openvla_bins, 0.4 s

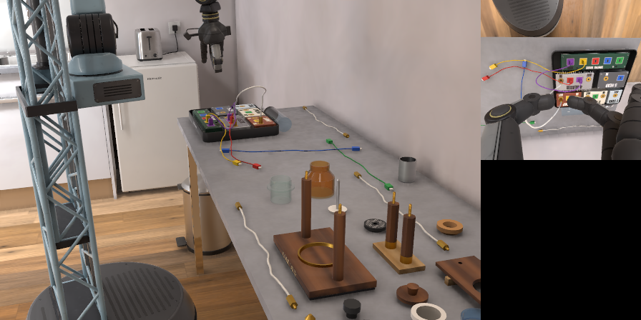R -86 -326 1921, 9 90 42, -18 -40 90, 20, tips 0 -22 158, 30 124 157, 0 21 160, -30 125 157. Base. Camera 599, -3 -94 -33

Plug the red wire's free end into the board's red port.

144 166 75 113 34 120 33 128 128 128 128 128 128 128 128 128 128 128 128 128 128 128
